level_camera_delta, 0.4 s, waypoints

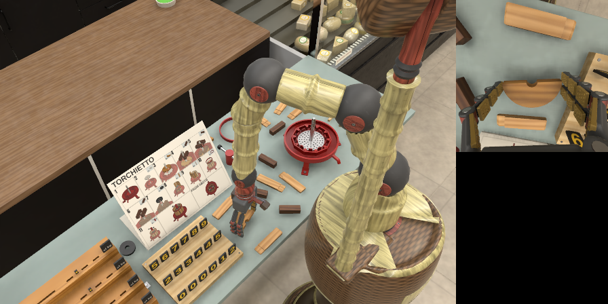R -10 1379 836, 0 100 0, -51 0 -86, 106. Base. Camera 1415, -4 76 65, 100 5 0

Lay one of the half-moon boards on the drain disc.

R573450631498511498491 B500500500
